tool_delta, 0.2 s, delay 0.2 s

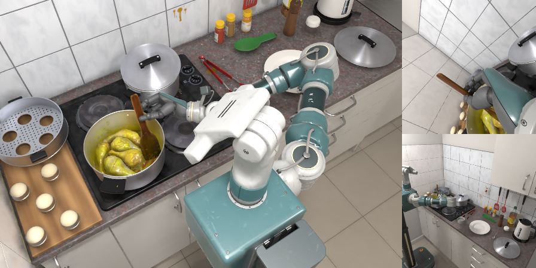R -178 838 653, -85 3 -52, -52 0 85, 2, tips 13 37 124, 22 55 124, 3 54 124, -10 43 56, -22 42 51. Base. Camera 1084, 0 82 57, 100 1 0

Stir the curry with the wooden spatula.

R500500500500500500498t505530486i498487494m502487493r500500500l500500500 B500500500
